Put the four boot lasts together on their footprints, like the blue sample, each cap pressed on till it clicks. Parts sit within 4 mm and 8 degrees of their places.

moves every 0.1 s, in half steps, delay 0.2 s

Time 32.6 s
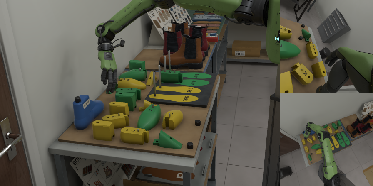C524 R455636581475596493533502406070t515504624i524590625m506589625r490540566e518553606

hold
hold
R507516493500504500500t500503500i500499500m500499500
R516532487500508498500t500510500i500496500m500496499r500500499
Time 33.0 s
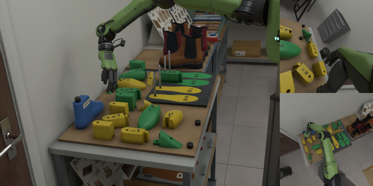C524 R455636582474596493532502405070t515504624i524590625m506589625r490540566e518553606

R522546479498512498500t500504500i500498500m500498500r501500500
R526548475498512498500t500498500r500500501
R522538477498510500500r500500501
R515524485498508500500
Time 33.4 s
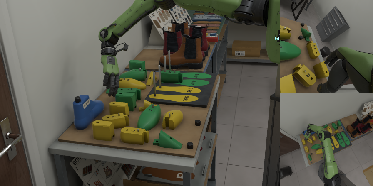C524 R458644579475597494526501404062t515510624i524587625m506587625r490540566e519555609

R507510493
R502502498
hold
hold
